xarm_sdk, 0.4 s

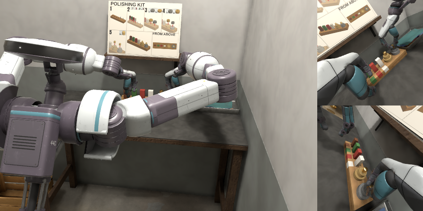R 870 -383 910, 11 -8 -99, 67 74 1, 8, tips 22 42 153, 30 67 154, 6 75 155. L 748 -152 939, 21 -5 -98, -94 25 -21, 38, tips 22 -29 153, 29 -87 155, 5 -87 154. Base. Camera -769 -471 1582, 90 9 -43, 12 -99 3
right.set_servo_cartesian([870.2, -383.2, 910.1, 179.3, 7.6, 137.7])
right.set_gripper_position(60)
right.move_thumb(22.2, 42.2, 152.8)
right.move_index(30.5, 66.8, 153.7)
right.move_middle(5.6, 75.3, 154.7)
left.set_servo_cartesian([747.9, -152.1, 939.0, -167.6, 0.2, -104.9])
left.set_gripper_position(268)
left.move_thumb(21.6, -29.3, 153.1)
left.move_index(29.3, -87.2, 154.8)
left.move_middle(5.4, -87.4, 154.2)
base.move(0.0, 0.0, 0.0)

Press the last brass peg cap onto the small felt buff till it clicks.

right.set_servo_cartesian([870.1, -383.3, 913.4, 179.4, 7.6, 137.6])
right.set_gripper_position(0)
right.move_thumb(23.6, 58.5, 147.3)
right.move_index(29.5, 58.7, 151.7)
right.move_middle(6.2, 67.3, 151.5)
left.set_servo_cartesian([748.0, -152.2, 938.8, -167.6, 0.2, -104.9])
left.set_gripper_position(267)
left.move_thumb(22.1, -28.9, 152.8)
left.move_index(29.3, -87.2, 154.9)
left.move_middle(5.3, -88.0, 154.4)
base.move(0.1, 0.0, 0.0)
